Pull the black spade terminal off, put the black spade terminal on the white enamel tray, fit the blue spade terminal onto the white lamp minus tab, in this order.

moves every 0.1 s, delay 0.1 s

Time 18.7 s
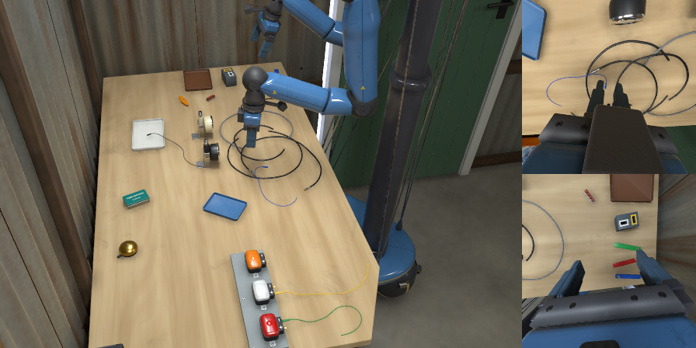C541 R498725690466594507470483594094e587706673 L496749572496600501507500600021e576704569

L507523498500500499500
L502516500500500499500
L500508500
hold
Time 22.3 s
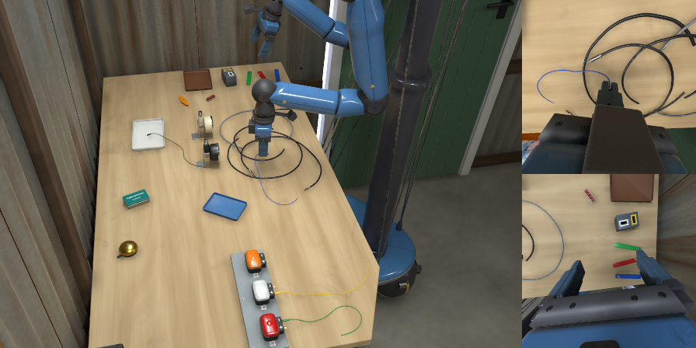C541 R498725690466594507470483594094e588706673 L503757571500600500506500600005e583702569

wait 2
L497497495499496501500
L493494489499491502500
L488489481498483503500
L483485473497476504500
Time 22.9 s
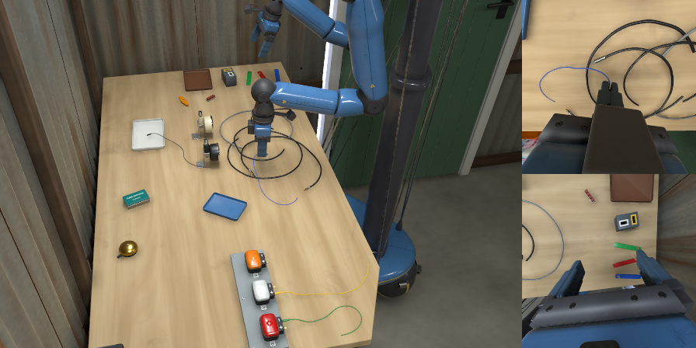C541 R498724690466594507470483594094e588706673 L501755568498600499496501600005e582703571

L481483466497471506500
L480484462498469507500
L483486459498468508500
L485487457498468508500
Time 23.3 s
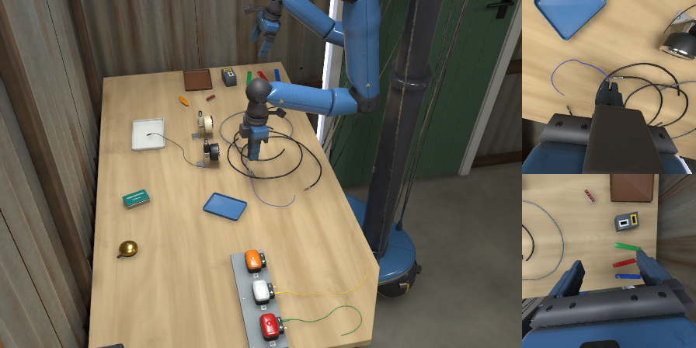C541 R498725690466594507470483594094e588706673 L494749555492600495459502591005e576704573

L487489456499468509500
L490492455500468509500
L493495453501468509500
L497497453502468509500
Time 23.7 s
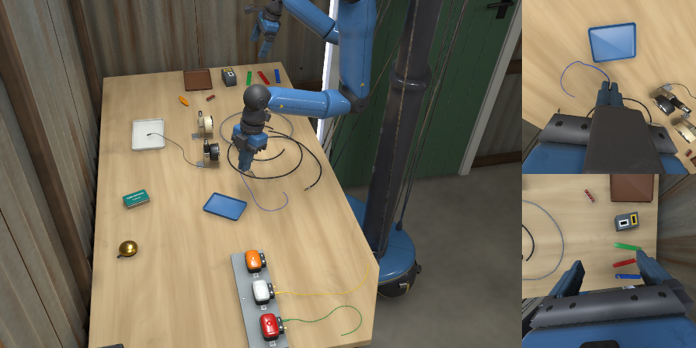C541 R498725690466594507470483594094e588706673 L488744536483598488421494561005e569705575

L500497453503468508500
L503498453505468507500
L507500454506468506500
L510501455507468505500
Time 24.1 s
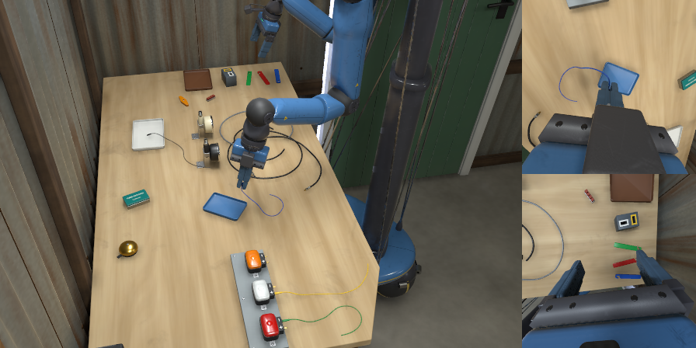C541 R498725690466594506470483594094e588706673 L488743512478596484403479509005e559706571

L514502455508468504500
L517503456509468503500
L519504458509468501500
L520504459509468500500
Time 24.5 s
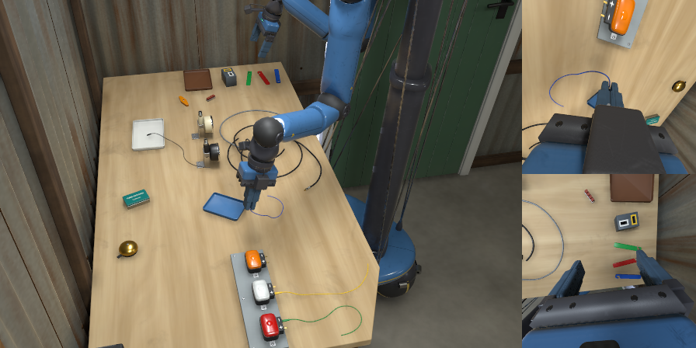C541 R498725690466594506470483594094e588706673 L495744493480597487412476459005e552706562

L522506460508468500500
L524508462507468500500
L527509464507468500500
L528510465507468499500
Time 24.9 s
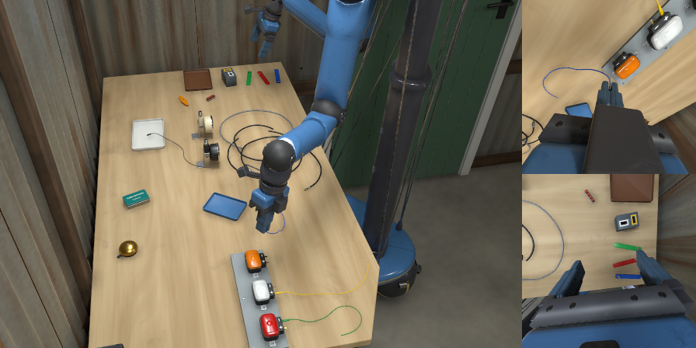C541 R498725690466594507470483594094e588706673 L505747475485599491442484420005e548703550

L530512467507467499500
L531514468506467499500
L532514468505468498500
L530514470505469497500
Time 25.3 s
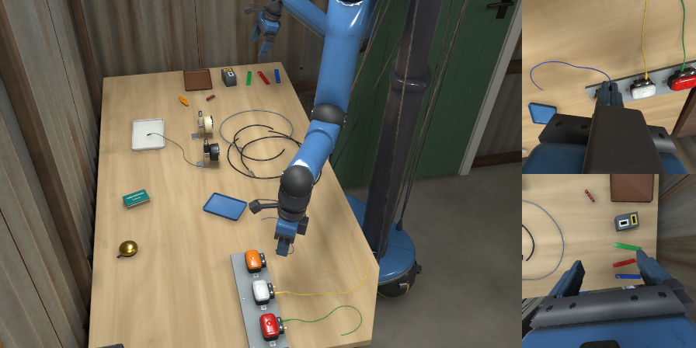C541 R498725690466594506470483594094e588706673 L517752463489599495482493402005e548701541

L519517474504475498500
L506519479502482499500
L496515487501490499500
L490510495
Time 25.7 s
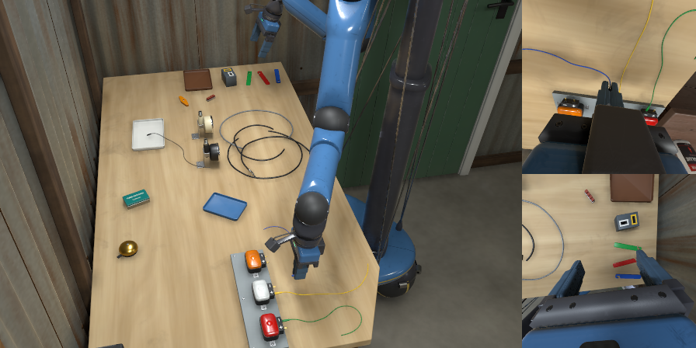C541 R498724690466594507470483594094e588706673 L525761450494600499523500403005e547695528

L492505499
hold
hold
L501500500500499500500
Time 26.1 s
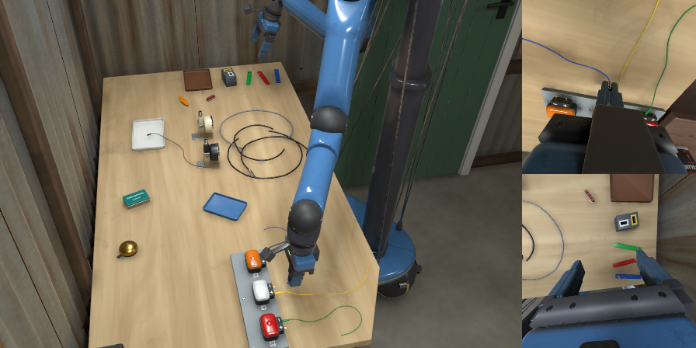C541 R498725690466594507470483594094e588706673 L522763449494600499524500403005e546694527

hold
L500500500500500500500
hold
hold
L496500500
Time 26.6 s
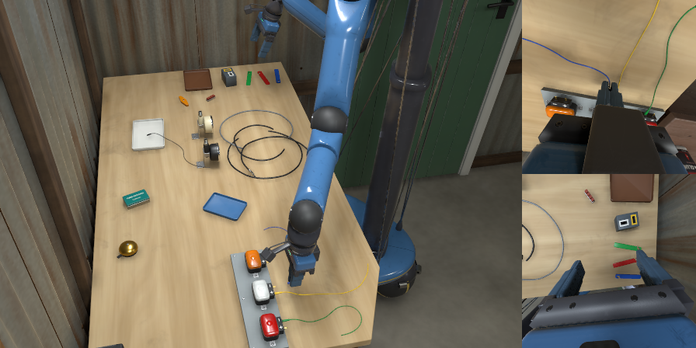C541 R498725690466594507470483594094e588706673 L523763449494600499524500403005e546695527

L492501498
L490501497
L489501498500501499500
L489502498
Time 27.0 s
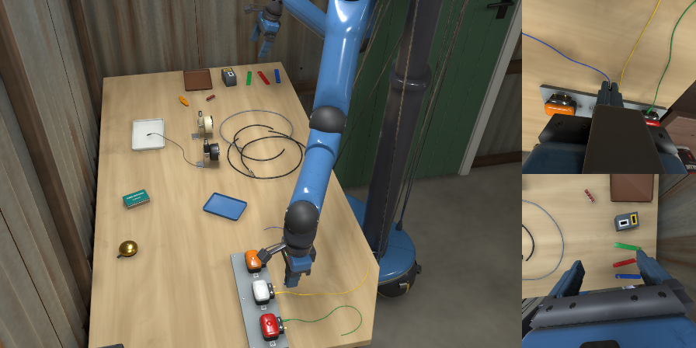C541 R498724690466594507470483594094e588706673 L520763449494600499524500403005e545694526

L491501498
L495501499
hold
L500499500
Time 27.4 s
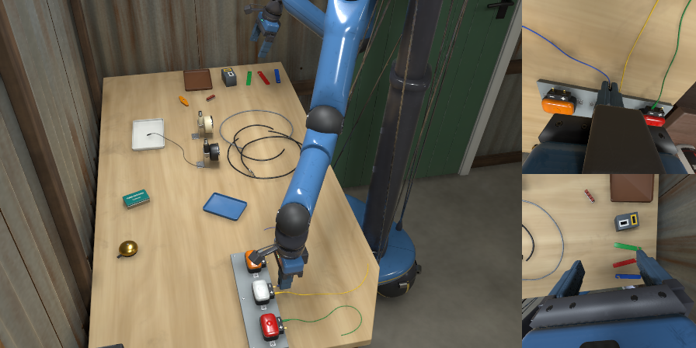C541 R498725690466594507470483594094e588706673 L516764448495600499523500403005e543692524

hold
L500500500501500500500
hold
hold
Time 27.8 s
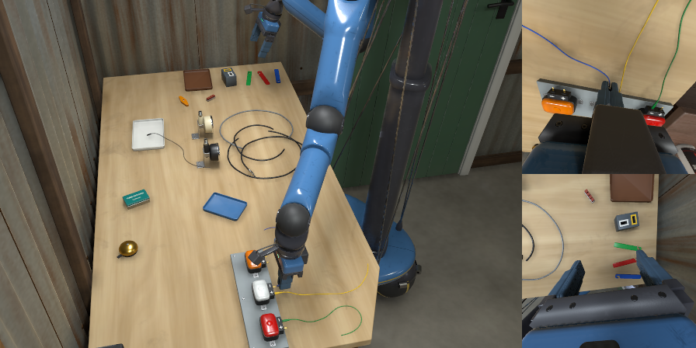C541 R498725690466594507470483594094e588706673 L516764448495600499523500403005e543692524

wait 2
L499500500
L498500499
L498500499
L498500500
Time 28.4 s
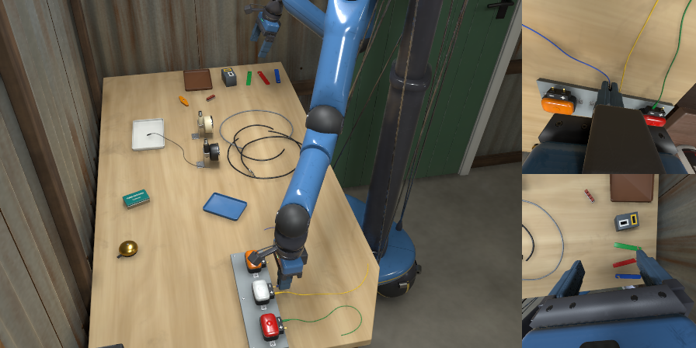C541 R498725690466594507470483594094e588706673 L516764448495600500523501403005e542692523

L497499499
L496499499
L495499498
hold
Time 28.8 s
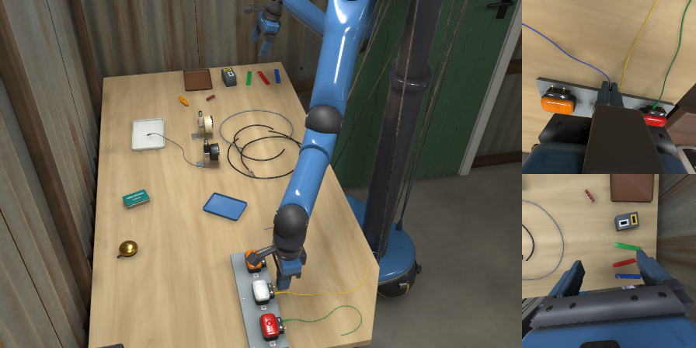C541 R498724690466594507470483594094e587706673 L515764448496600500523501403005e542691523

hold
L496499498
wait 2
L494499498
L493499498
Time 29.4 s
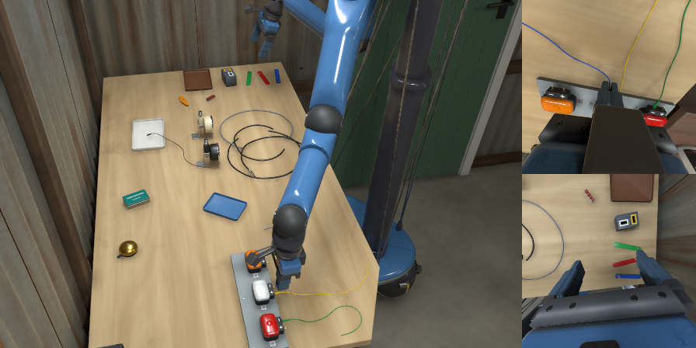C541 R498724690466594507470483594094e588706673 L515764448496600500523501403005e542691522

L492499498
L491499497
L490498497
L489498497
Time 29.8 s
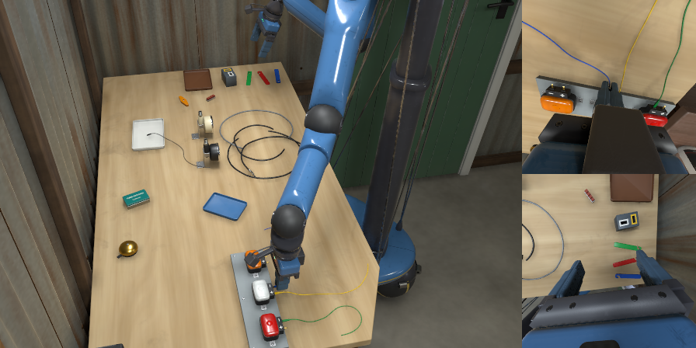C541 R498724690466594506470483594094e587706673 L514764448497600500524501403005e541690522

hold
hold
L495499498
L497499499
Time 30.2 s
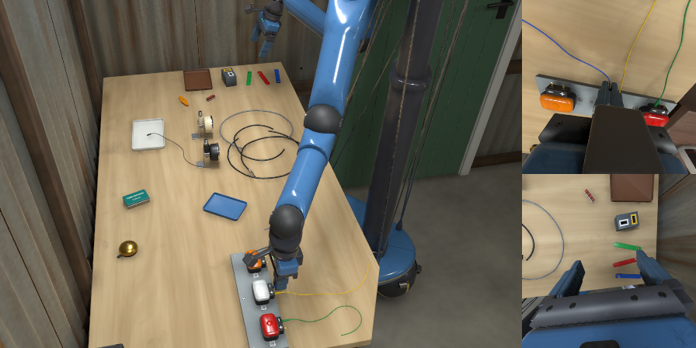C541 R498724690466594507470483594094e588706673 L513764447497600500523501403005e541690521

L500500500
L501500501
L501500501
hold
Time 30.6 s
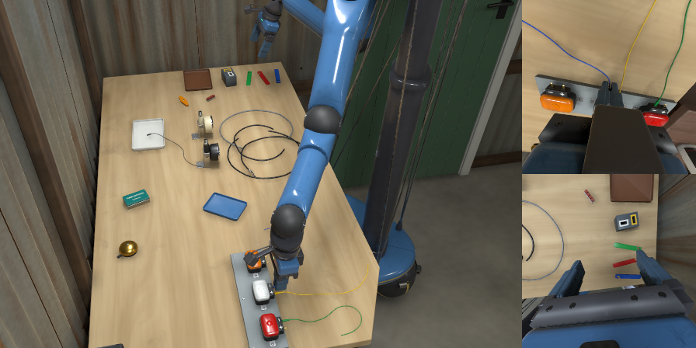C541 R498725690466594507470483594094e587706673 L513764447495600499523500403005e541691522

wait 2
L500499501
L499499501500500500510
L500499500500500500507
L500499500
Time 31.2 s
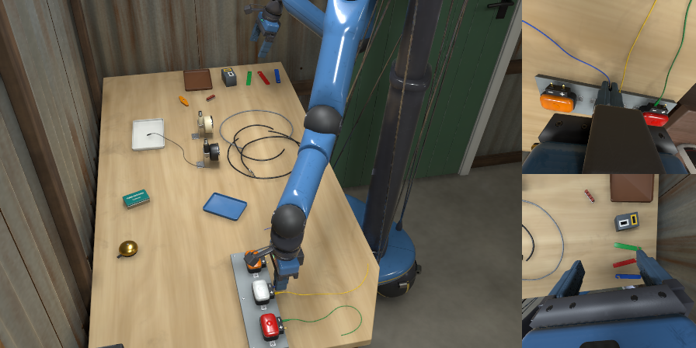C541 R498725690466594507470483594094e587706673 L513764447495600499523500403005e542691522

hold
L500499500
L500496500
L501491501500500500539
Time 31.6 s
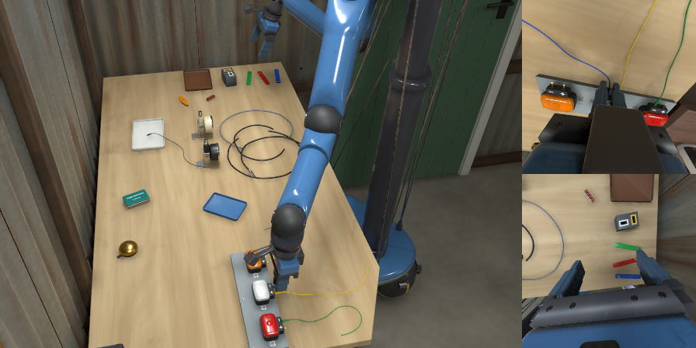C541 R498725690466594507470483594094e588706673 L513764447495600499523501403012e542691522

L504484501498500500500
L506478500495500501500
L509474499491500502500
L511473500488500502500
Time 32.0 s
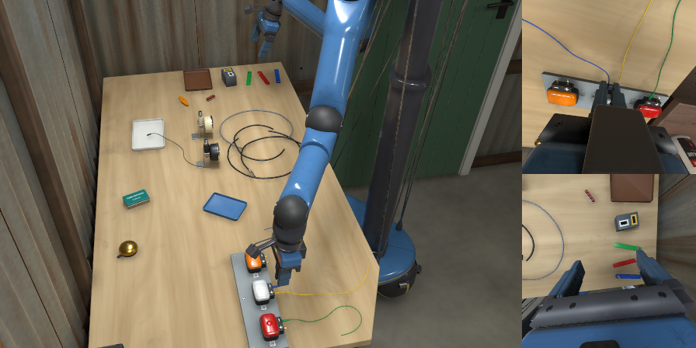C541 R498725690466594507470483594094e588706673 L515758447494600495523497403012e543693526

L511475500488500502500
L510478499489500502500
L507484499492499501500
L504491499495499500500
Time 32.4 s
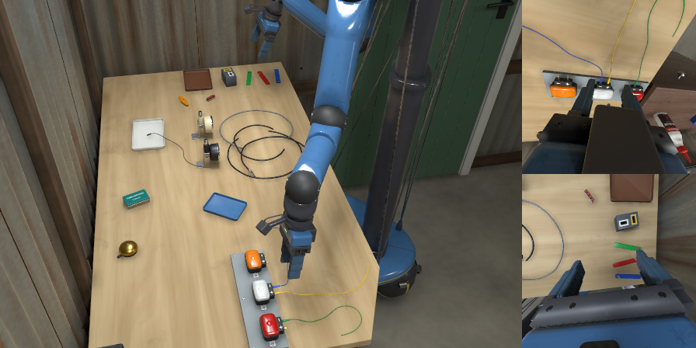C541 R498725690466594507470483594094e588706673 L520746447491597477524479405051e548700537

L502496499498500500500
hold
hold
hold
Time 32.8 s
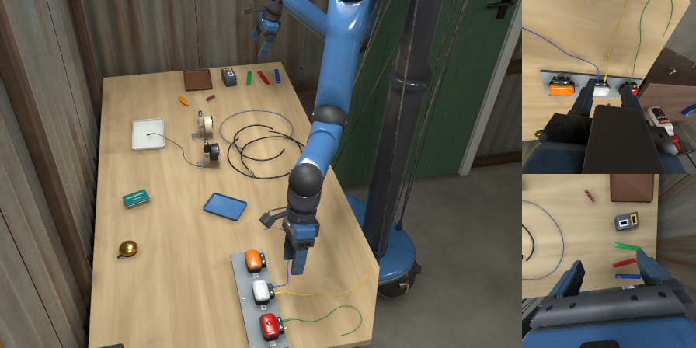C541 R498725690466594507470483594094e588706673 L520744447491596474524477406051e548700538

hold
hold
hold
hold
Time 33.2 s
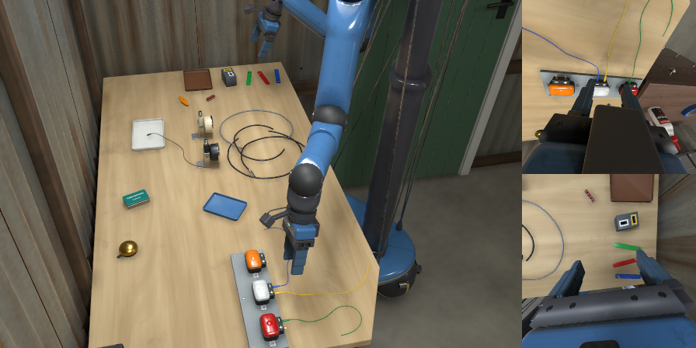C541 R498725690466594507470483594094e588706673 L520744447491596474524477406051e548700538

hold
hold
